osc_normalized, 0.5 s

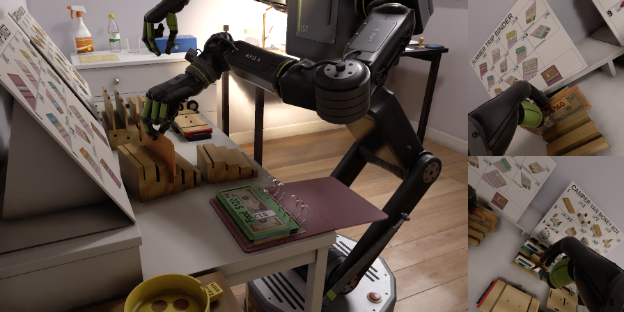R 448 -201 247, 0 0 -100, 100 -6 0, 12, tips 15 34 124, 23 60 126, 6 61 125, -10 40 66, -21 39 59. L 550 70 120, 27 2 -96, -96 -10 -28, 0, tips 17 -42 124, 21 -58 126, 5 -57 126, -10 -40 66, -22 -39 59. Base. Camera 752 850 418, -40 -82 -41, -90 44 0

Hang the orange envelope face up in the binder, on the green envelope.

[0.000, -0.002, 0.000, 0.000, 0.000, 0.000, 0.76, 0.000, 0.000, 0.000, 0.000, 0.000, 0.000, 0.000, 0.000, 0.000, 0.000, 0.000, 0.000, 0.000, 0.000, 0.000, -0.042, 0.241, 0.354, -0.037, 0.302, -0.070, 1.00, 0.000, 0.000, 0.000, 0.000, 0.000, 0.000, 0.000, 0.000, 0.000, 0.000, 0.000, 0.000, 0.000, 0.000, 0.000, 0.000, 0.000, 0.000]
